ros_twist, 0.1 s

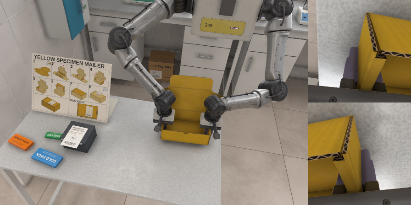R 475 -206 862, 0 0 -100, 6 -100 0, 9. L 462 8 865, 0 1 -100, 6 -100 -1, 9. Base. Camera 1250 -115 1758, -72 -13 -69, -20 98 2

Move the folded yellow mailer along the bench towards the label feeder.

right_twist: {linear: {x: 0.000, y: 0.000, z: 0.000}, angular: {x: 0.00, y: 0.00, z: 0.00}}
right_gripper: {position: 0.000}
left_twist: {linear: {x: 0.000, y: 0.000, z: 0.000}, angular: {x: 0.00, y: 0.00, z: 0.00}}
left_gripper: {position: 0.000}
cmd_vel: {linear: {x: 0.000, y: -0.019}, angular: {z: 0.02}}
